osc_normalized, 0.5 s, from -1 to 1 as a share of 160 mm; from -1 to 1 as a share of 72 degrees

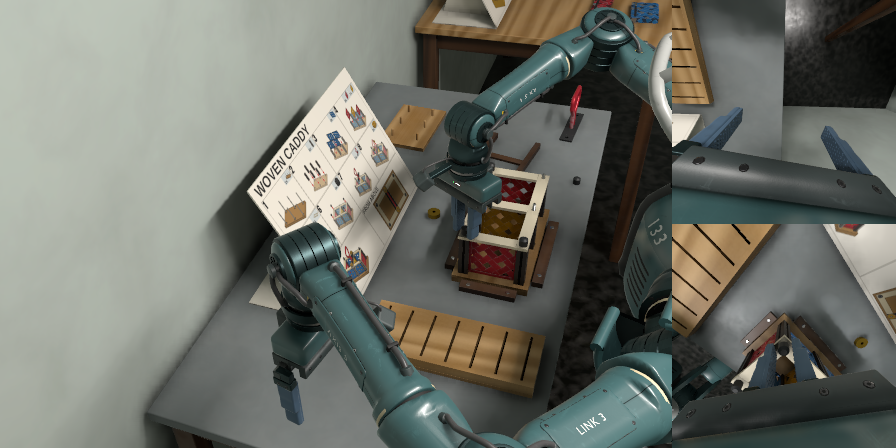R 436 -60 117, -1 0 -100, 95 -32 -1, 23. L 418 398 214, 0 0 -100, 0 100 0, 110. Base. Camera 31 855 954, 46 -62 -63, -83 -55 -8

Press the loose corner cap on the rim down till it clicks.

[-0.002, 0.000, 0.083, 0.006, -0.004, 0.000, 0.58, 0.000, 0.000, 0.000, 0.000, 0.000, 0.000, -1.00, 0.000, 0.000, 0.000]
